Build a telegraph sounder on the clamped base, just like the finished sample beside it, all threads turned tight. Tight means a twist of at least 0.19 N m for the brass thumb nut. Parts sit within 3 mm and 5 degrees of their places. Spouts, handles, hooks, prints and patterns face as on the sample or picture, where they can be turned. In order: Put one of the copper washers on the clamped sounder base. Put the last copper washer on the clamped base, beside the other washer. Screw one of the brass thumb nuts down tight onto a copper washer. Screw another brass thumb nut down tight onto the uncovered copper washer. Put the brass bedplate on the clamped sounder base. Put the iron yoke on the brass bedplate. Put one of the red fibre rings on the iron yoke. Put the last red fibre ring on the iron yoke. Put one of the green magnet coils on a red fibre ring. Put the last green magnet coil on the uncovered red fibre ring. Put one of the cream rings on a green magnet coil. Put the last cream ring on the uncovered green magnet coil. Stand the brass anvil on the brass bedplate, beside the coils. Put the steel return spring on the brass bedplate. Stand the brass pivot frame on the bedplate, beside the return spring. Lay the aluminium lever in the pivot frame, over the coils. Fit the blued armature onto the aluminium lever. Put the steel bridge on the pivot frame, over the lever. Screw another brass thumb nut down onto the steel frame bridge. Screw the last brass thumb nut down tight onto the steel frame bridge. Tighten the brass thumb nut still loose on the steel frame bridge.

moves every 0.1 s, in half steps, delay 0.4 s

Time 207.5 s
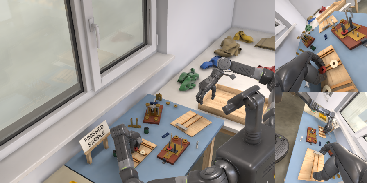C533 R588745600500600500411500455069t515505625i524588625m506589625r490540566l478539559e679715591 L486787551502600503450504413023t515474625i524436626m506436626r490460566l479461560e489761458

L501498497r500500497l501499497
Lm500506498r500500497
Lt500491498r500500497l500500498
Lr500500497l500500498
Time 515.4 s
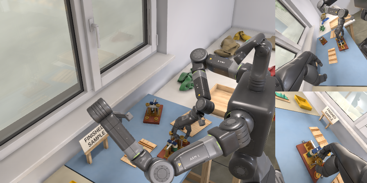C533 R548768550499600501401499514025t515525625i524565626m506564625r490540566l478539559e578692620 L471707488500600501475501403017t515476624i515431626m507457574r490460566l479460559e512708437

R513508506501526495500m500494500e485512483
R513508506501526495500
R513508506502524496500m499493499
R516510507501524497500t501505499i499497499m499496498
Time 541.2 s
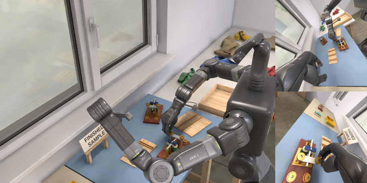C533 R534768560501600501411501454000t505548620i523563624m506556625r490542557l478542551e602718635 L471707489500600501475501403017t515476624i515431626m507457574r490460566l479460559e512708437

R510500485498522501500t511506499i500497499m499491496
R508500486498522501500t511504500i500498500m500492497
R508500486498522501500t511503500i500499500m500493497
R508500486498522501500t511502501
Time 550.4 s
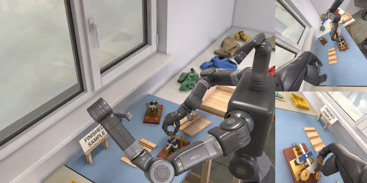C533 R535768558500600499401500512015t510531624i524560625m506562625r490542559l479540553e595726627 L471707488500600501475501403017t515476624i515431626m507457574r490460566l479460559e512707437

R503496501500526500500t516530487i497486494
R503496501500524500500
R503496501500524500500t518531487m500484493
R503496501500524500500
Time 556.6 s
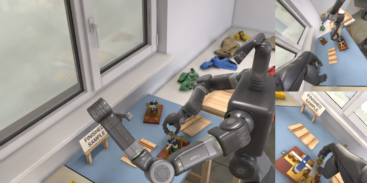C533 R535768559500600500409500540031t507524623i523569626m506569625r490542558l479540553e591729622 L471707488500600501475501403017t515476624i515431626m507457574r490460566l479460559e512707437

R503498501498434501500t501506500i500494500m500496500l500500503
R504498502498458501500t497507500m500495500
Rt497507500i500494500m500495500
R501498502t499506500i500494500m500495500
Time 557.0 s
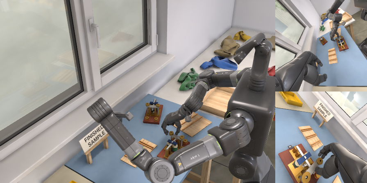C533 R535768558500600500400500499034t518521625i524570626m506570625r490540563l479539558e597724629 L471707488500600501475501403017t515476624i515431626m507457574r490460566l479460559e512707437

Rt500506500i500494500m500495500
Rt500507498i499497499m500497499
R503500501500504500500t502520494i498492497m500493497r500501498l500500498
R503500501500506500500t503530488i498487495m499488494r500500497l501500497
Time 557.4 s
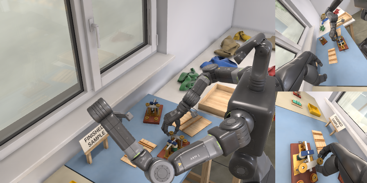C533 R535768559500600500402500480021t515528625i524563626m506564626r490540566l479539560e600721632 L471707488500600501475501403017t515476624i515431626m507457574r490460566l479460559e512707437

R503498501500514500500t504533486i498485494m499486493r500500497
R501498502500520500500t504533486i497484494m499485493r500500497l501501497
R500498500500522500500r500500497
R501498502500524500500t505532486r500500497l500500498
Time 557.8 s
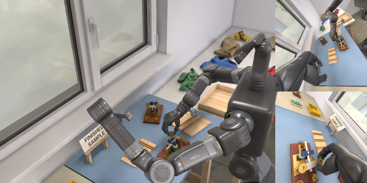C533 R535768559500600500402500482017t515530625i524561626m506563625r490540565l478539558e600721632 L471707488500600501475501403017t515476624i515431626m507457574r490460566l479460559e512707437

R501498502500524500500t507532486r500500497l500500498
R502498503500524500500
R502498503501524502500t509532486m500484493r500501497l500501498
R502498503501526502500
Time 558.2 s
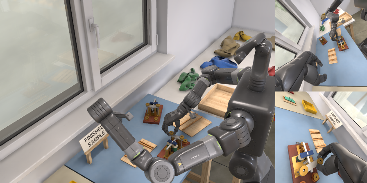C533 R535768558500600499400500495016t512531625i523560625m505563625r490540561l479540555e598724630 L471707488500600501475501403017t515476624i515431626m507457574r490460566l479460559e512707437

R502498503500526500500t512533486l500501498e481506483
R502498503500524500500m500483492r499501499l500501499
R502496503500524500500
R502496503500526500500t516532486r499502499
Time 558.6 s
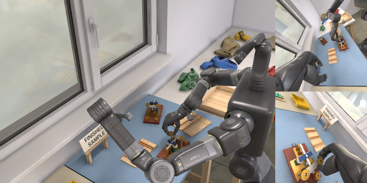C533 R535768558500600499401500514015t509531624i524560625m505563626r490541557l479541552e595727627 L471707488500600501475501403017t515476624i515431626m507457574r490460566l479460559e512707437

R502498503500526500500
R503496501500524500500
R502496499500524500500t518533486i497483493m499485493
R503496498500524500500
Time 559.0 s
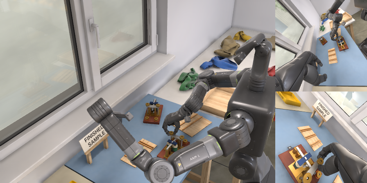C533 R535768558500600499404500529015t507532624i524560625m506563625r490542556l478541551e593728623 L471707488500600501475501403017t515476624i515431626m507457574r490460566l479460559e512708437

R503496498500516500500t520533486
Rt522532486
hold
hold
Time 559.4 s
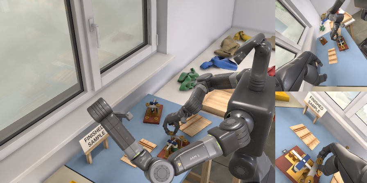C533 R535768559500600499410500544014t506532624i525560625m507561625r490543556l478542551e590731620 L471707489500600501475501403017t515476624i515431626m507457574r490460566l479460559e512708437

Rt512516496i497491497m499493497
R502496496500500500500t499500500i500499500m501500500
R502496496500498500500t500499500i500501500m500501500
Rt501499500i500502500m500501500
R503498501498498501500t501499500i500502500m500501500
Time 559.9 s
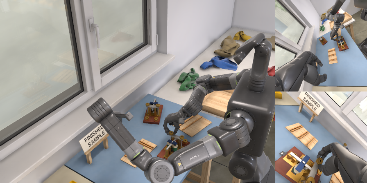C533 R535768559500600500413500549013t506533623i526560625m506561625r490543556l478542551e589731619 L471707489500600501475501403017t515476624i515431626m507457574r490460566l479460559e512708437

R503498501498494501500t501498500i500503500m500502500
R503498501500484500500t505491500i499508499m500508499r500499504l500499502
R503498501500472500500t509491500m500508499l501498505e513482522
R503498501500468500500t511492501i498505500m500504500r501497504l500499504
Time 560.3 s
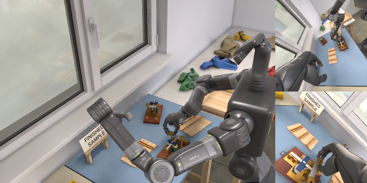C533 R535768559500600500412500547018t505530624i526562626m507564626r490543556l478542551e589731619 L471707488500600501475501403017t515476624i515431626m507457574r490460566l479460559e512708437

R503498501500464500500t511496501m500499501r500499505
R502498499500444500500t510499501r500499505l500500502
R502498499498426501500t506503500i499498500m499498500r500500505l501499504e540462548
R503498501498436501500t500506500i500495500m499494500
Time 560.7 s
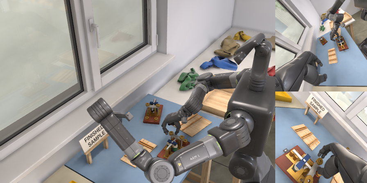C533 R535768559500600500405500532035t510521624i525570625m507572625r490541560l478540555e592728623 L471707488500600501475501403017t515476624i515431626m507457574r490460566l479460559e512707437

R504498502498458501500t497501500m500494500r500500501
R503498501500480500500i500495500m500495500
Ri500495500m500494500
Ri500495500m500494500
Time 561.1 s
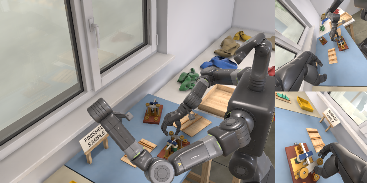C533 R535768558500600500401500489031t518522624i524568625m506568626r490540566l479539559e599722631 L471707488500600501475501403017t515476624i515431626m507457574r490460566l479460559e512707437

R503498501498504501500i500495500m500500499
Ri500495500
R505500501500506500500t500506499i499498499m500495498
R504500502500514500500t501515497i498494497m500490497r500500498l500500498
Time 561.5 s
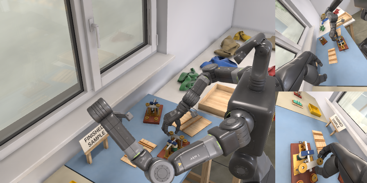C533 R535768558500600500402500480026t515521624i524561625m506562626r490540566l479539559e600721632 L471707488500600501475501403017t515476624i515431626m507457574r490460566l479460559e512707437

R503498501500520500500t502525493i497489495m499486495r500500497l501500497
R505498501500524500500t502527490i497486494m499483492r500500497
R505498501500524500500t503526490i498487495r500500497l501501497
R504498502500524500500t505526490i498486495m499482492r500500497
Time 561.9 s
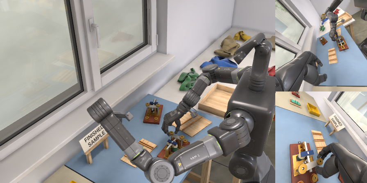C533 R535768558500600499401500485019t516527624i524560625m506561625r490540566l479539559e599722632 L471707488500600501475501403017t515476624i515431626m507457574r490460566l479460559e512707437

R504498502500524500500r500500497l500500498
R504498502500526500500t508526490r500500497l500500498
R504498502500526500500l500500498e481506483
R505498504500526500500t511526490m499481491r500501497l500501498
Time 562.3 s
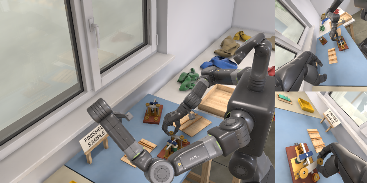C533 R535768558500600499400500501016t512529623i524558624m507561626r490540562l479540555e597724629 L471707488500600501475501403017t515476624i515431626m507457574r490460566l479460559e512707437

R505498504502526499500
R507498503502526499500t514527490m497480490l500501499
R507498503499526498500t515527490r500501499l500501499
R507498503499526498500t517527490
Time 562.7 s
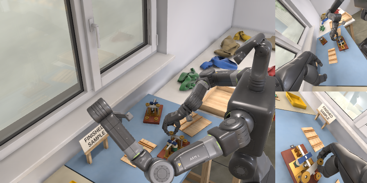C533 R535768558499600499402499518016t508529623i524557624m508562626r490540558l479540553e594726626 L471707488500600501475501403017t515476624i515431626m507457574r490460566l479460559e512708437

R504498502500528500500t518529489i496483494m503480491r499501499
R503496498498526501500t517529489i495480492m504486494r499501499
R502496496498524501500t517528489i494479491m504489496r500501499
R501498495500516500500t518527489i493477490m503489495r500502499
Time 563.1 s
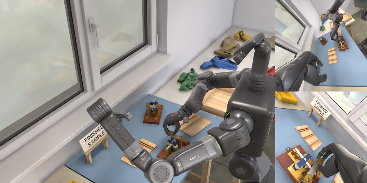C533 R535768559500600500406500534013t508530623i525560625m501556624r490541557l478541551e592729623 L471707489500600501475501403017t515476624i515431626m507457574r490460566l479460559e512708437

hold
Rt516527489i500478491
Rm500493496
Rt510519494i502482494m500497499
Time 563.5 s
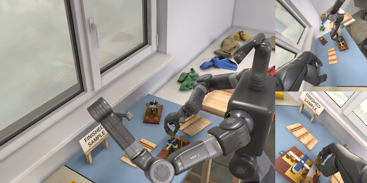C533 R535768560500600500412500548012t510531623i520561626m506554625r490543556l478542551e590731619 L471707489500600501475501403017t515476624i515431626m507457574r490460566l479460559e512708437

Rt503507498i498494498m500502501
R497498483498498501500t499499500i496499500m500504502
R498500485498496501500t499498500i497500499m500504501
Rt500498500i499500499m500505501
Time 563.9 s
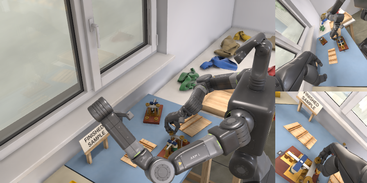C533 R536768561500600501413500549008t514532623i521562626m506547621r490543556l478542551e590731619 L471706489500600500475500403017t515476624i515431626m507457574r490460566l479460559e512708437

R497498488498496501500t501497500i499501499m500506501
R497498488498494501500t501493501i500504500m500513503r500499502l500499501
R497498488498482501500t503489501i501507499m501517502r500498504l500499504
R497498490498470501500t503489501i503505499m501521503r500496505l500499503e511482522
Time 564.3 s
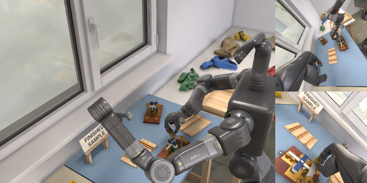C533 R536768560500600500412500548011t512531623i518564626m505549621r490543556l478542551e590731619 L471707489500600501475501403017t515476624i515431626m507457574r490460566l479460559e512708437

R499500494498468501500t503491501i505501500m502519502r500499505l501499505
R503500501500466500500m501508501r500500504l500500503
R505500501500444500500t503496501i503499500m500498500r500501503l500500503
R505500504498424501500t501502501i501497500m500498501r500500504l501499503e544462551
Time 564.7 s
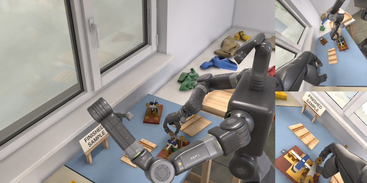C533 R535768559500600500407501537032t514522623i519571625m506566624r490541560l478540554e591729621 L471707488500600501476501403017t515476624i515431626m507457574r490460566l479460559e512708437

R505500504498434501500t498505501i501494500m500496501
R502500503499456503500t497506500m500495500
R500498500499480503500t499506500i500494500m500494500
Rt500506500i500494500m500494500
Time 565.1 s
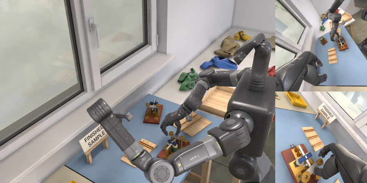C533 R535768558501600500400501500038t518518624i523569626m506573625r490541565l478540558e597724629 L471707488500600501475501403017t515476624i515431626m507457574r490460566l479460559e512708437

Rt500505500i500494500m500495500
R505498501500502500500t500506500i500498500m500494500
R505498501500504500500t500501499m500494499
R504498502500508500500t500503499i499496499m500499499
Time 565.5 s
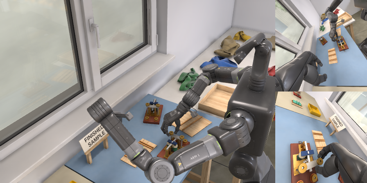C533 R535768558500600499402500480024t515526625i524562626m506567626r490541566l479539560e600721632 L471707488500600501475501403017t515476624i515431626m507457574r490460566l479460559e512707437

R503498501500514500500t501513496i498489497m500494497r500500498l500500499
R503498501500520500500t502525492i497484495m499489495r500500497l500500497
R503498501500522500500t503531488i497481492m499485493r500500497
R504498502500524500500t504526491i497484494m499488495r500500497l501500497
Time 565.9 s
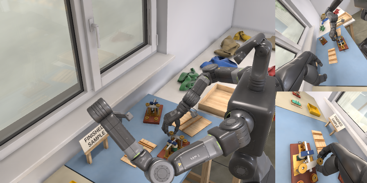C533 R535768559500600500401500483020t515528624i524561626m506563626r490541566l479539560e600721632 L471707488500600501475501403017t515476624i515431626m507457574r490460566l479460559e512707437

R504498502500524500500r500500497
R504498502500524500500t506528489i496485494m499487494r500500497l501501498
R504498502500524500500t508530488i496483493m499486493r500500497l500501498
R504498502500524500500l500500498e482504485
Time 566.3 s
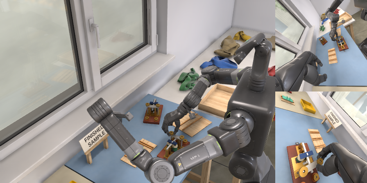C533 R535768558500600499400500498015t513530624i525559626m506562625r490540563l479539557e598724630 L471707488500600501475501403017t515476624i515431626m507457574r490460566l479460559e512707437

R504498502500524500500t511530488m500485493r500501497l500500498
R504498502500524500500l500501498
R504498502500524500500
R504498502500524500500t515530488r499501498l500501499
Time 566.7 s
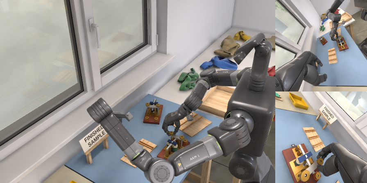C533 R535768558500600499401500515015t509531624i525559626m505562625r490540559l479540554e595726627 L471707488500600501475501403017t515476624i515431626m507457574r490460566l479460559e512708437

R503498501500526500500
R503496501500526500500t517530488i495482492r500501499l500501499
R504496500500526500500
R505496501500524500500t520530487r500501500
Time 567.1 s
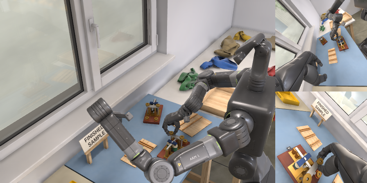C533 R535768558500600499405500531015t507531623i525558626m507562625r490542557l479541552e592728624 L471707488500600501475501403017t515476624i515431626m507457574r490460566l479460559e512708437

R504496500500516500500t521531487
Rt523531487
hold
Rt525531487
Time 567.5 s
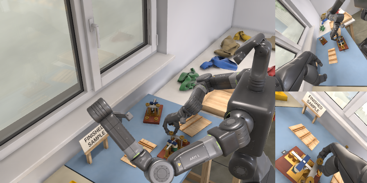C533 R535768559500600500411500546014t505531623i523559626m506561625r490542556l478542551e590731619 L471707489500600501475501403017t515476624i515431626m507457574r490460566l479460559e512708437

Rt515524492i498485494m499489495
Rt507508499i499495499m500496499
Rt500499500i499501500m500501500
R504496500500500500500t500498500i499502500m500501500
R504498500500498500500t501498500i499502500m500501500
Rt501498500i499502499m500501499
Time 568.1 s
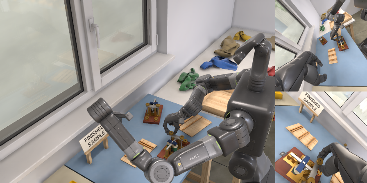C533 R535768559500600500413500548015t505531623i524560626m507562625r490543556l478542551e589731619 L471707488500600501475501403017t515476624i515431626m507457574r490460566l479460559e512708437

R503498501499496498500t502495500i499506499m500505499r500499501l500499501
R503498501t507493501i500508499m500508499r500498504
R503498501500496500500t510494501m500506500l501498505
Rt512496502i501502500m500501501r500499507l501499504
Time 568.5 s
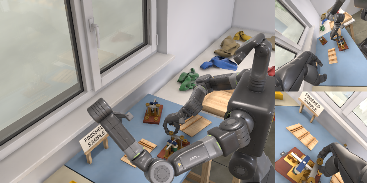C533 R535768559499600500412500548020t504529623i523563626m507565625r490543556l478542551e589731619 L471707488500600501475501403017t515476624i515431626m507457574r490460566l479460559e512708437

Rt510498501i501499500m500498501
Rt509499501r500500504l501499503
Rr500500502
Rt503501500l500499502
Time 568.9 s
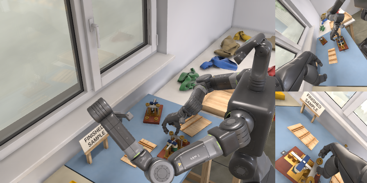C533 R535768559500600500411500545034t512523624i523571625m507571625r490541561l479540555e590730619 L471707489500600501475501403017t515476624i515431626m507457574r490460566l479460559e512708437

Rt501501500r500500501l500500502
R503500501498498501500t500501500
R503500501498490501500t499501500
R502498503501480502500t498501500
R502498503501466502500t497501500e516478528
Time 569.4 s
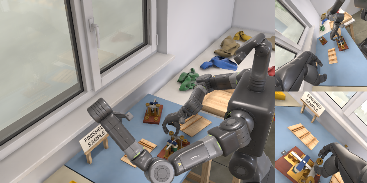C533 R535768559500600500411500545033t520522625i524570625m507570626r490540566l479539558e590730619 L471707488500600501475501403017t515476624i515431626m507457574r490460566l479460559e512708437

R504498502500452500500t497501500
R504500502500426500500t497501500
R503500501500402500500t497501500e548450557
R504500502500394500500
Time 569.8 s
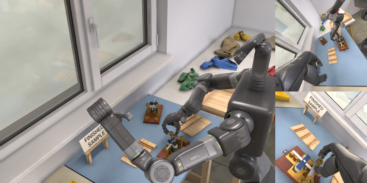C533 R535768559500600500407500536032t519523625i524570625m507570626r490540566l479539559e592728623 L471707488500600501475501403017t515476624i515431626m507457574r490460566l479460559e512708437

R501498502498398501500e521428539
R501496502498406501500
R501494502498416501500
R500496500497420499500t500502500i500499500m500498500
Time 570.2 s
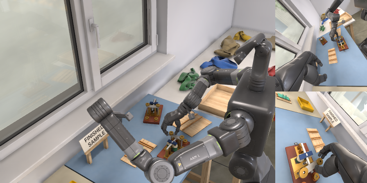C533 R535768559501600500402501479030t515524625i524570625m507569626r490540566l479539559e600719634 L471707488500600501475501403017t515476624i515431626m507457574r490460566l479460559e512707437

R500498500497428499500t500506500i500495500m500494500
R502500499498442501500
R504500500498462501500t500505500i500495500m500494500
Rt500500499i500495500m500494500
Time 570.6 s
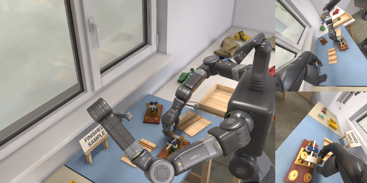C533 R535768559501600501435501424030t515524625i524569625m507569626r490540566l479539559e599708636 L471707488500600501475501403017t515476624i515431626m507457574r490460566l479460559e512708437

Rt500500499i500495500m499499499
R503500501500502500500i500494500
R503500501500504500500t501511498i499497499m499494498r500500499
R504498502500506500500t502522494i498493497m500489496r500500497l500501498
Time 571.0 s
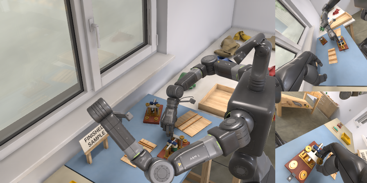C533 R535768559501600500466500406020t515528625i524564625m507563626r490540566l479539559e597709635 L471707489500600501475501403017t515476624i515431626m507457574r490460566l479460559e512708437

R504498502500510500500t502521494l501500497
R503498501500518500500t502522493i498491497m500489496r500500497l501500497
R503498501501524502500m499488495r500500497l501500498
R503498501501526502500t504525491i498490496m499487494r500500497l500500498
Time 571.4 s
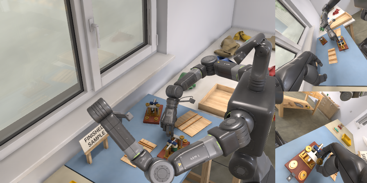C533 R535768558501600500464500407018t515528624i524561626m506561625r490540566l479539559e597709635 L471707488500600501475501403017t515476624i515431626m507457574r490460566l479460559e512708437

R501498502500526500500t506528490i498488496m499485493r500500497l500500498
R501498502500526500500t507530488i498487495m499483492r500500497l500500498
R501498502500526500500t509531487l500501498
R501498502500526500500r500501498l500501498
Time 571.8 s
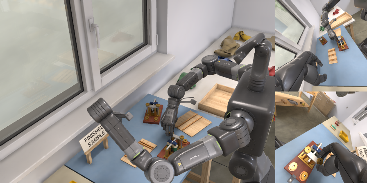C533 R535768559500600500450500413017t512530624i523560625m506562626r490540561l479539555e599708636 L471707488500600501475501403017t515476624i515431626m507457574r490460566l479460559e512708437

R501498502500526500500
R501498502500526500500
R503498501501526502500t512530488r499501499l500501499
R503498501501526502500e499502498
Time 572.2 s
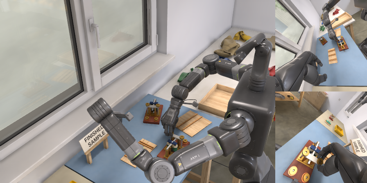C533 R535768559501600500437500422015t510531624i524560625m506561625r490540559l479540553e600708637 L471707488500600501475501403017t515476624i515431626m507457574r490460566l479460559e512708437

R503498501500526500500
R501498502500526500500t513530487m499482491r500501499l500501499
R501498502500528500500
R501498502500528500500
